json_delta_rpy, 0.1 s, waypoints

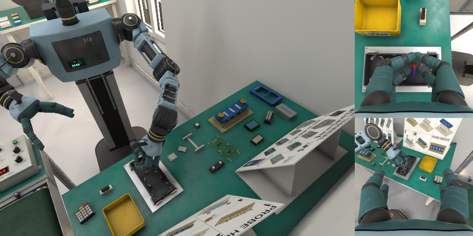R 480 -157 260, 65 56 -51, 60 -79 -11, 112, tips 19 -66 131, 19 66 131, -19 66 131, -19 -66 131. L 613 49 61, 9 -55 -83, -99 -17 0, 0, tips 19 7 126, 19 -3 125, -19 -12 130, -19 12 130. Base. Camera 1044 27 741, -63 26 -73, 44 90 -6

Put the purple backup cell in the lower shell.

{"right": {"position": {"x": 0.0, "y": 0.2, "z": -0.1}}, "left": {"position": {"x": -0.1, "y": -0.2, "z": 0.1}, "rotation": {"roll": 0.0, "pitch": -0.4, "yaw": -0.6}, "thumb": {"thumb_x": 0.0, "thumb_y": 4.8, "thumb_z": 2.1}, "index": {"index_x": 0.0, "index_y": -5.7, "index_z": 2.1}, "middle": {"middle_x": 0.0, "middle_y": 7.4, "middle_z": -3.0}, "ring": {"ring_x": 0.0, "ring_y": -7.3, "ring_z": -2.9}}}
